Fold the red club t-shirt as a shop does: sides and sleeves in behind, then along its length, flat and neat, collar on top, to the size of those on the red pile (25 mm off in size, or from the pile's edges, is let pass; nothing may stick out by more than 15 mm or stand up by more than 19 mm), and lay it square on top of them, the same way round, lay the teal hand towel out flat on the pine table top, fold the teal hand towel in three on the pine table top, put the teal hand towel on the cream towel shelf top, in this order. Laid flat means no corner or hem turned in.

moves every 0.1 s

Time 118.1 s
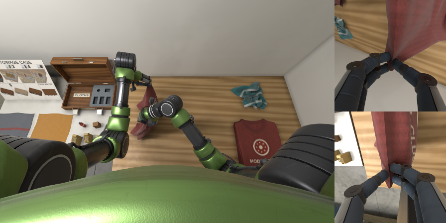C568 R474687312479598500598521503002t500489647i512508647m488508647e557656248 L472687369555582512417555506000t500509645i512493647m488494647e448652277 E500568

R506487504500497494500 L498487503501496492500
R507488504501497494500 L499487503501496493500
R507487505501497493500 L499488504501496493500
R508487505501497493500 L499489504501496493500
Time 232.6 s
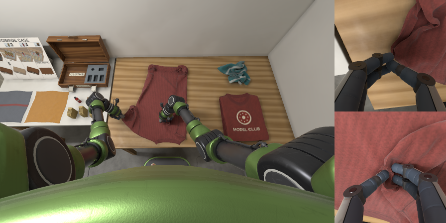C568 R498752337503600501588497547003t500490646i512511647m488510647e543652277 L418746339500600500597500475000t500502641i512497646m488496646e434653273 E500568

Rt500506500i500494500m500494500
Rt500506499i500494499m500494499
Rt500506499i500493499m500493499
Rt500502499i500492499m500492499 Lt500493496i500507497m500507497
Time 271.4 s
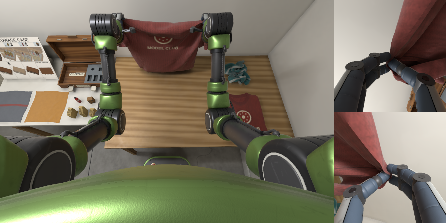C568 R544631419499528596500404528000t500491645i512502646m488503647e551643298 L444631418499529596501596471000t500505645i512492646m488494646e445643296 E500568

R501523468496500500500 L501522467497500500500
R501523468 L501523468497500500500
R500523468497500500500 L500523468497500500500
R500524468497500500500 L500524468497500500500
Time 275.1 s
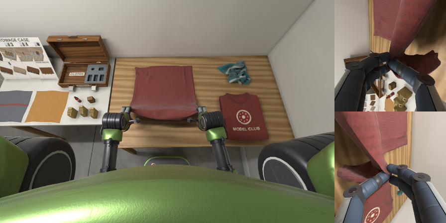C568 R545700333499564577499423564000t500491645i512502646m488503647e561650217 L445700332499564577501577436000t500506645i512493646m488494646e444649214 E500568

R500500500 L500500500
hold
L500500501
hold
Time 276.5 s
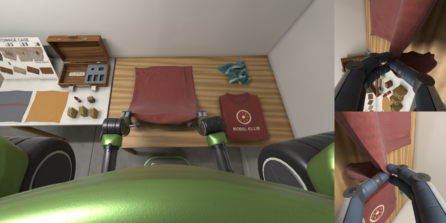C568 R545703327499566575499425566000t500491645i512502646m488503647e563648213 L445703325499566575501575434000t500506645i512493646m488494646e444647209 E500568

R500511474498500500500 L500511474497500500500
R501512474497500500500 L500512474497500500500
R500512475497500500500 L500512474497500500500
R500512475497500500500 L500512475497500500500
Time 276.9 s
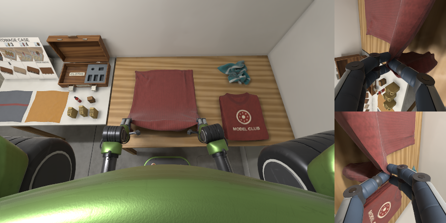C568 R545707318499568573499427568000t500491645i512502646m488503647e566645207 L445707316499568573501573432000t500506645i512493646m488494646e444644203 E500568

R500513475497500500500 L500512476497500500500
R500513476496500500500 L500512476496500500500
R500513476496500500500 L500513476496500500500
R500513477496500500500 L501513476496500500500
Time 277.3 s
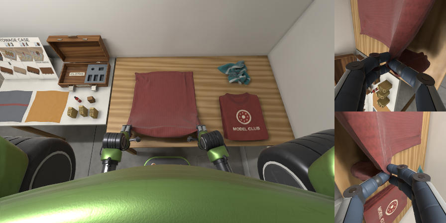C568 R545712309499571570499430571000t500491645i512502646m488503647e569642202 L445712308499571570501570429000t500506645i512493646m488494646e443641198 E500568

R501513476496500500500 L501514476496500500500
R500513477496499500500 L500513476496500500500
R501514476495500500500 L500514477496500500500
R500514477495500500500 L500514478496500500500
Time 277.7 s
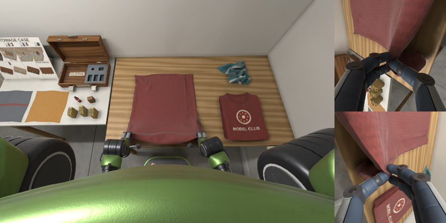C568 R546717301499575567499433575000t500491645i512502646m488503647e573639199 L446717299499574567501567426000t500506645i512493646m488494646e442637194 E500568

R500515479495500500500 L500515479495500500500
R500516481496500500500 L500516480495500500500
R500517483496500500500 L500517483495500500500
R500519485495500500500 L500519485495500500500
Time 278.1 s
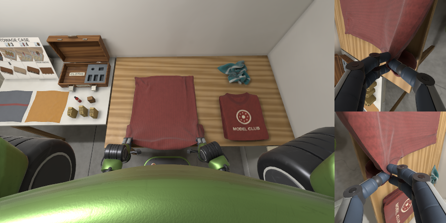C568 R546722294499578563499437578000t500491645i512502646m488503647e577637199 L446723292499578562501562422000t500506645i512493646m488494646e441636192 E500568

R500521487495500500500 L500521487495500500500
R500523488495500500500 L500523489495500500500
R500525489495500500500 L500525490496500500500
R500526491496500500500 L500526491496500500500
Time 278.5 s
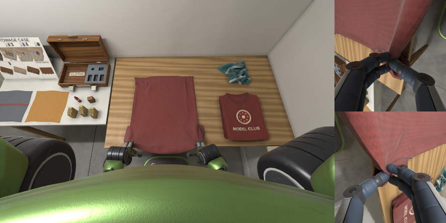C568 R546731289499581558499442581000t500491645i512502646m488503647e578638200 L446731288499581558501558419000t500506645i512493646m488494646e441637193 E500568

R500526493496500500500 L500527492495500500500
R500526494495500500500 L500526495495500500500
R500524497495500500500 L500524497495500500500
R499523498495500500500 L500523498496500500500
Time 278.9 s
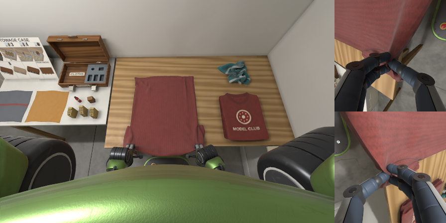C568 R546740287499584554499446584000t500491645i512502646m488503647e576641203 L446740286499584554501554416000t500506645i512493646m488494646e441639196 E500568

R500522499496500500500 L499522498496500500500
R500521499496500500500 L499521499495500500500
R500519499496500500500 L500519499495500500500
R500516500496500500500 L500517500496500500500
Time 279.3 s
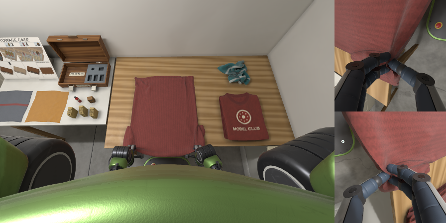C568 R546747287499587550499450587000t500491645i512502646m488503647e572643207 L446748285499587549501549413000t500506645i512493646m488494646e442642201 E500568

R500513500496500500500 L500513500497500500500
R500509500 L500509501498500500500
R499506500 L500505500
hold
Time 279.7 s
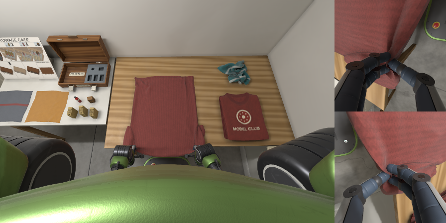C568 R546751287499588547499453588000t500491645i512502646m488503647e570645209 L446751285499588547501547412000t500506645i512493646m488494646e442644204 E500568

hold
hold
hold
hold
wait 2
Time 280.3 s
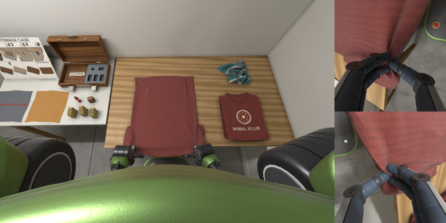C568 R546751287499588547499453588000t500491645i512502646m488503647e571645209 L446751285499588547501547412000t500506645i512493646m488494646e442644204 E500568

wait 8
Rt500526484i500479488m500479488 Lt500474484i500521489m500520489
Rt500515491i500491493m500490493 Lt500486491i500511494m500510494
Rt500496499i500509499m500509499 Lt500506499i500495499m500493499
Rt500486501i500519500m500519500 Lt500517501i500486500m500484500
Rt500483502i500520501m500520501 Lt500519502i500484501m500483501
hold
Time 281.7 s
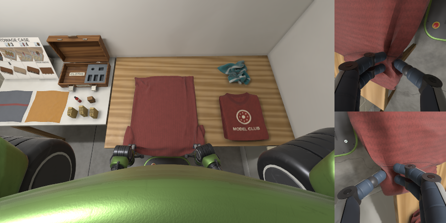C568 R546751287499588547499453588019t500481645i512517646m488517646e571645209 L446751285499588547501547412020t500519645i512482646m488482646e442644204 E500568

Rt500495501i500506501m500506501 Lt500505500i500495500m500495500
Rm500501500 Li500499500m500499500
Rt500501500
Ri500499500
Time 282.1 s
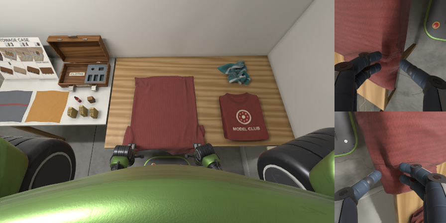C568 R546751287499588547499453588030t500476646i512523647m488523647e571645209 L446751285499588547501547412030t500524645i512477646m488477646e442644204 E500568

hold
R500499500
L500499500
R500497500 L500498500
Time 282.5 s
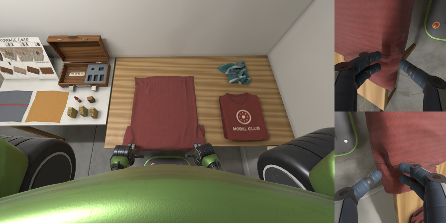C568 R546751287499588547499453588029t500476646i512523647m488523646e571645209 L446751285499588547501547412030t500524645i512477647m488477646e442644204 E500568

R501494500 L500495500
R501489500 L500489500500499499500
R501483500500501500500 L500483500
R501478500500502501500 L501478500500498499500
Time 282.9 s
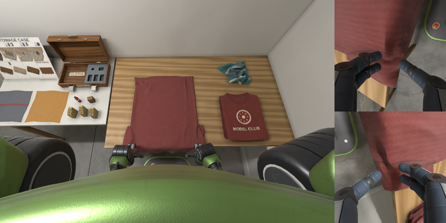C568 R546747286499588547499453588029t500476646i512523647m488523646e571644207 L446747285500588547502547412030t500524645i512477647m488477646e443643202 E500568

R501475501500503501500 L501475500500498499500
R501474500500503502500 L501474501500497499500
R501474502500504502500 L500474501500496498500
R501475505500505503500 L501475505500495497500
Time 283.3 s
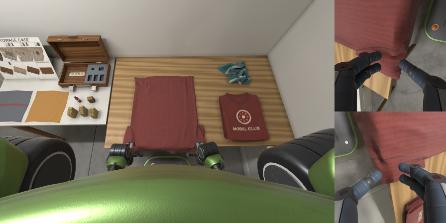C568 R546738287499588547504453588029t500476646i512523647m488523646e570642203 L446738285499588547506547412030t500524645i512477647m488477646e443641199 E500568

R502476509500507504500 L501476509500493496500
R502475516500510505500 L501476516500490495500
R502475522500512506500 L500475522500488493500
R502474529500515508500 L500473529500485492500
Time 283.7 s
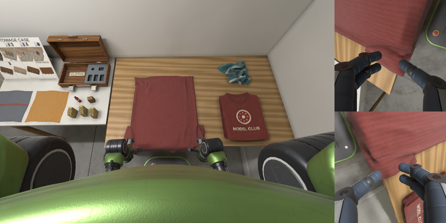C568 R547729291499588547516454587029t500476646i512523647m488523646e564642201 L446730290499588547518546413030t500524645i512477647m488477646e447641199 E500568

R502474533500516509500 L500473533500484491500
R502473537500518509500 L500473537500482491500
R502473539500518510500 L500474538500482490500
R502474540500519510500 L501474539501482490500
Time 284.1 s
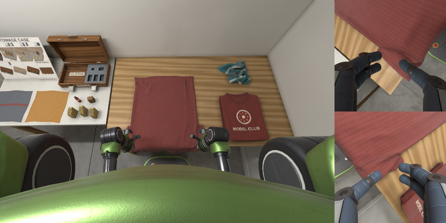C568 R548720303500588547539457581029t500476646i512523647m488523646e556646207 L446720302499588547541543420030t500524645i512477647m488477646e450645206 E500568

R503475539500518510500 L501475539501482490500
R502475537500517509500 L500475538500483490500
R502476535500516509500 L500476536500484491500
R502477533500515508500 L500477534500485492500
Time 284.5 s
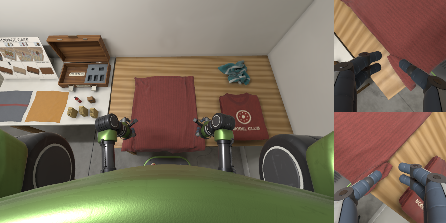C568 R548711317499588547560463571029t500476646i512523647m488523646e552650217 L446711315499588547562537431030t500524645i512477647m488477646e451650217 E500568

R502479532499514507500 L501479532500486493500
R502479531499513507500 L501479531499487493500
R502479531498513507500 L500479530498487493500
R502479531498513507500 L500479531497487493500
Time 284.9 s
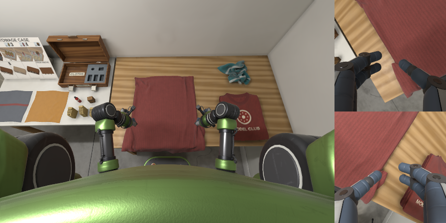C568 R549704328499589546574470560029t500476646i512523647m488523646e552653228 L447704327499589546576531442030t500524645i512477647m488477646e449653226 E500568

R501480531497513506500 L500480531497487493500
R501480531496513506500 L500480531497487493500
R501480531496513506500 L500481531496487494500
R502481531495513506500 L500481532495487494500
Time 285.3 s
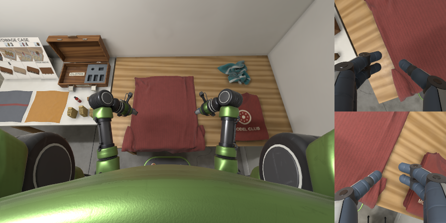C568 R549697339500591541585478548029t500476646i512523647m488523646e554656240 L446697338499591541586522454030t500524645i512477647m488477646e447656238 E500568

R501481532495513506500 L501481532495487494500
R502481532494513505500 L501481532495488495500
R501482532494512505500 L500482531494488495500
R501482532494512504500 L500482531494488495500
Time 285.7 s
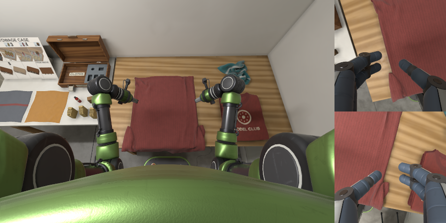C568 R550690350500594535593487535029t500476646i512523647m488523646e556656254 L447691349499594535593513467030t500524645i512477647m488477646e444656252 E500568

R501483531494512504500 L500483531494488496500
R501485529494511504500 L500485530494489496500
R501487525494510503500 L500487526494490497500
R501489520496508502500 L500490520495492498500
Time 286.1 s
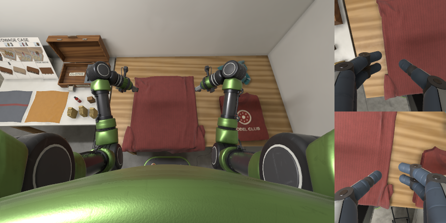C568 R550685361500596527597494523029t500476646i512523647m488523646e557655267 L447685359500596527598506480030t500524645i512477647m488477646e442655266 E500568

R500492514497506501500 L501492514497494499500
R500495507 L500495507499497499500
hold
hold
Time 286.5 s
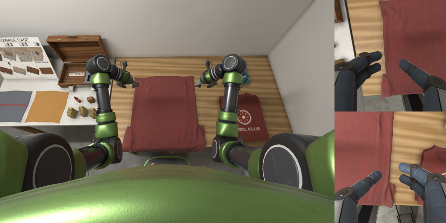C568 R550683364500597524598495518029t500476646i512523647m488523646e558654272 L447684363500597524599504485030t500524645i512477647m488477646e442654270 E500568

hold
hold
B501500500
B507501500
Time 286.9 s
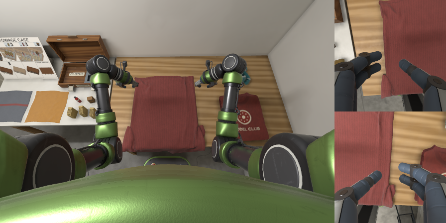C568 R550683365500597524598495518029t500476646i512523647m488523646e558654272 L447684363500597524599504484030t500524645i512477647m488477646e442654271 E500568

B517502500
B529503501
B539504501
B546505501
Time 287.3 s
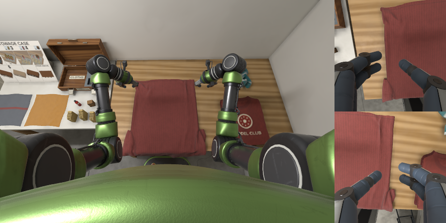C568 R550683366500597525598495518029t500476646i512523647m488523646e558654275 L446683365500597525599504484030t500524645i512477647m488477646e441654273 E500568

B550505500
B552505501
B551505501
B548505501
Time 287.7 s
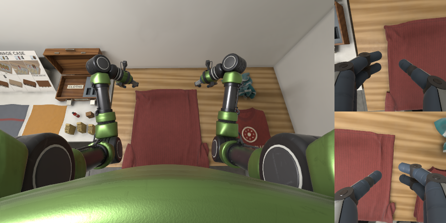C568 R550684364500597524598495518029t500476646i512523647m488523646e558654271 L447684363500597524599504484030t500524645i512477647m488477646e442654269 E500568

B541505500
B533504501
B523503501
B513501500
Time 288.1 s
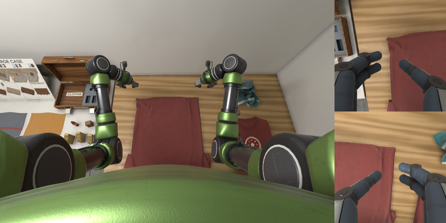C568 R550684363500597524598495518029t500476646i512523647m488523646e558654270 L447684362500597524599504484030t500524645i512477647m488477646e442654268 E500568

hold
hold
hold
hold
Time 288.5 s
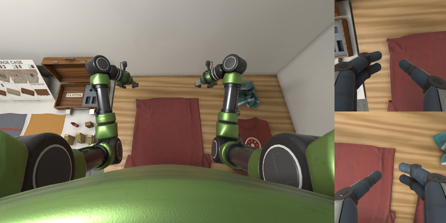C568 R550683364500597525598495518029t500476646i512523647m488523646e558654272 L447683363500597525599504484030t500524645i512477647m488477646e441654270 E500568

hold
hold
R500501500 L500502500
R500504498e500505500 L500504498e500505500
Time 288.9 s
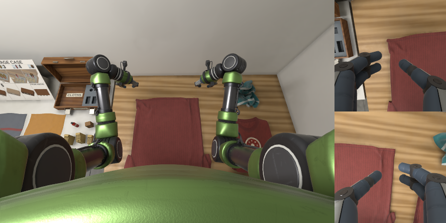C568 R550684365500597524598495518029t500476646i512523647m488523646e558654272 L447684363500597524599504484030t500524645i512477647m488477646e442654270 E500568

R500510496e500511500 L500509496e500511500
R500517497e500518501 L500516497e500518501
R500522498e500522501 L500522498e500522501
R500528500e500524501 L500528500e500524501
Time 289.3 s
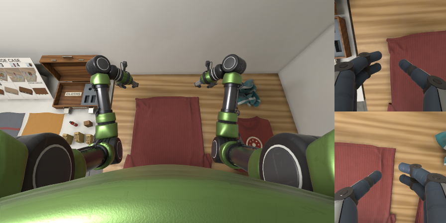C568 R550684365500597525598495518029t500476646i512523647m488523646e558654272 L447684363500597525599504484030t500524645i512477647m488477646e441654270 E500568

R500530500e500525500 L500530500e500525500
R500528499e500525500 L500529500e500525500
R500525498e500525501 L500526499e500525501
R500524498e500525501 L500524498e500525501
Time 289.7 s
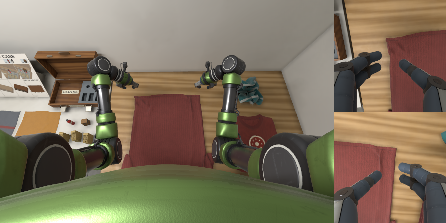C568 R550685364500597524598495518029t500476646i512523647m488523646e558654271 L447686363500597524599504484030t500524645i512477647m488477646e442654270 E500568

R500523498e500525502 L500522498e500525501
R500524499e500525502 L500523499e500525501
R500525499e500525502 L500525499e500525501
R500525500e500525502 L500525499e500525501
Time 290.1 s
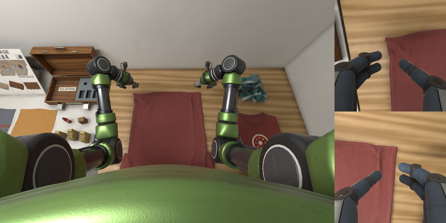C568 R550685365500597524598495518029t500476646i512523647m488523646e558654272 L447685363500597525599504484030t500524645i512477647m488477646e442654270 E500568

R500525499e500525501 L500525499e500525501
R500523499e500525502 L500523499e500525502
R500524499e500525501 L500524499e500525502
R500524499e500525501 L500524499e500525501
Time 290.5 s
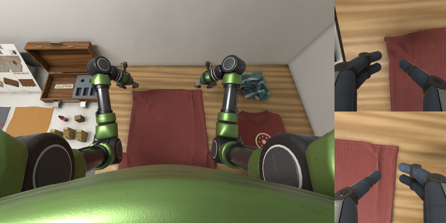C568 R550685365500597524598495518029t500476646i512523647m488523646e558654271 L447685363500597524599504484030t500524645i512477647m488477646e442654270 E500568

R500524499e500525501 L500524499e500525501
R500525499e500525501 L500525499e500525501
R500525499e500525501 L500525499e500525501
R500524499e500525501 L500524499e500525501
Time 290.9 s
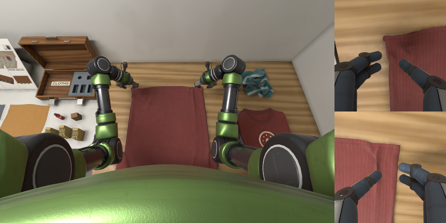C568 R550685365500597524598495518029t500476646i512523647m488523646e558654271 L447685363500597524599504484030t500524645i512477647m488477646e442654270 E500568

R500524499e500525501 L500524499e500525501
R500523499e500525501 L500523499e500525501
R500521499e500525502 L500521499e500525502
R500516499e500522503 L500516499e500522503
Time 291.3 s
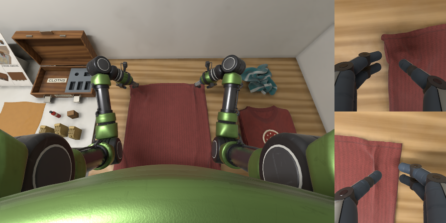C568 R550685365500597524598495518029t500476646i512523647m488523646e558654272 L447685363500597524599504484030t500524645i512477647m488477646e442654270 E500568

R500509499e500515503 L500510499e500515503
hold
hold
R500500499
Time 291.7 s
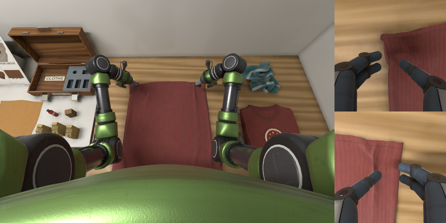C568 R550683365500597524598495518029t500476646i512523647m488523646e558654272 L447683363500597524599504484030t500524645i512477647m488477646e442654270 E500568

hold
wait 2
R501501502499501500500 L500500502499500500500
R501502506498501500500 L501501505498499500500
R502503510496502501500 L501503509496498500500
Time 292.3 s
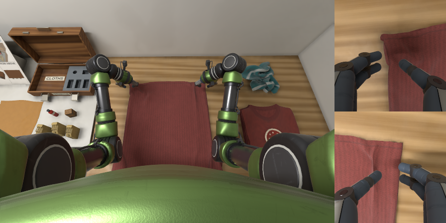C568 R550684366500597523598495517029t500476646i512523647m488523646e558653273 L447684364500597523599504485030t500524645i512477647m488477646e441654272 E500568

R502505513495502501500 L501505512495498499500
R502507515494503501500 L501506514494498499500
R502508516494503500500 L501508514493497499500
R502509515493503500500 L500509514493497500500
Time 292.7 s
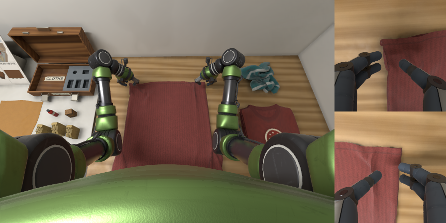C568 R551686371500599517599498515029t500476646i512523647m488523646e559651280 L447686368500599516599502487030t500524645i512477647m488477646e441652278 E500568

R502510513493503501500 L500509512493497500500
R502511512493503501500 L500510510493497500500
R502511510493503501500 L500511508493497499500
R501512508493503500500 L500512507494497499500
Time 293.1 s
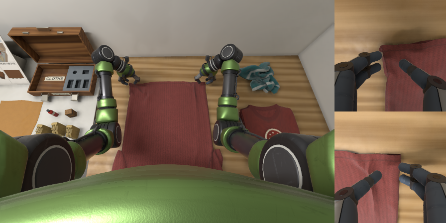C568 R552690375500600508599500511029t500476646i512523647m488523646e560648288 L447690372500600507600501491030t500524645i512477647m488477646e440649285 E500568

R500511506494503500500 L500512505494497500500
R500509504495502500500 L500510503495498500500
R500507502 L500507501
R500504501498501500500 L500503500498499500500
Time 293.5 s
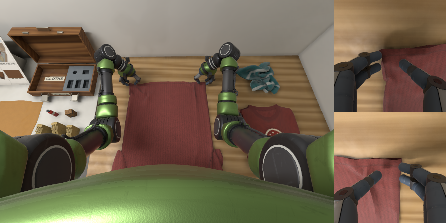C568 R552694377500600501600500508029t500476646i512523647m488523646e560646292 L447694374500600501600500494030t500524645i512477647m488477646e440647289 E500568

L500501500
hold
hold
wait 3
R501499498 L500499498
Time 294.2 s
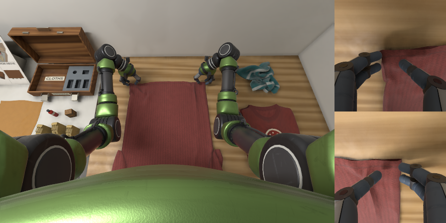C568 R552694377500600500600500508029t500476646i512523647m488523646e560646293 L447694374500600500600500494030t500524645i512477647m488477646e440647290 E500568

hold
hold
hold
R499502499 L501502498
R498504499500500499500 L502504498
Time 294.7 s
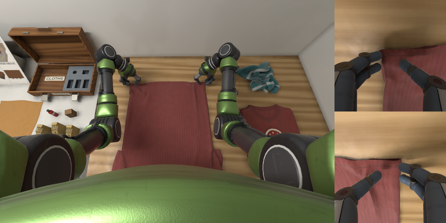C568 R552695377500600500600500508029t500476646i512523647m488523646e560646292 L447695374500600500600500494030t500524645i512477647m488477646e440647289 E500568

R498507498 L503507497500500501500
R498509498 L504509497
R498510497501500499500 L504510496501500502500
R497510498501500498500 L505510496
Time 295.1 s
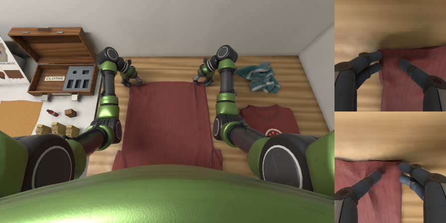C568 R551698376501600500600499508029t500476646i512523647m488523646e559646292 L448698373498600500600502494030t500524645i512477647m488477646e440648288 E500568

R497509498 L504509497
R498507498 L503507497500500501500
hold
L501502498
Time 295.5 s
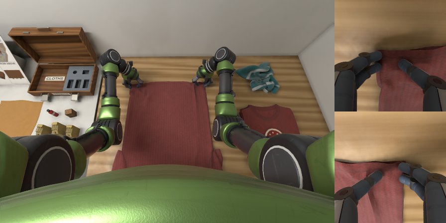C568 R551700377502600501600498508028t500478645i512523647m488523646e559647291 L449700373497600500600503494029t500523645i512477647m488477646e441648287 E500568

Rt500498501 Li500501500
Lt500497499i500503499m500502499
L500502499t500494499i500506499m500505499
Rt500503501i500495500m500496500 Lt500490497i500509498m500508498
R499502499t500504500m500495500 L501501499t500482493i500515495m500514495
